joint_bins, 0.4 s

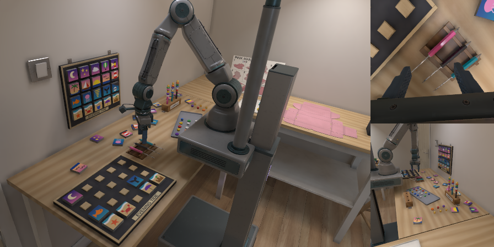R joints -7 35 36 132 -49 27 32, 349 228 911, 0 0 -100, 78 -62 0, 70. Torso joints 592. Base. Camera -259 1006 1536, 40 -78 -48, -86 -50 9

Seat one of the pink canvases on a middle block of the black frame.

186 117 121 140 138 120 96 163 128 128 128 128
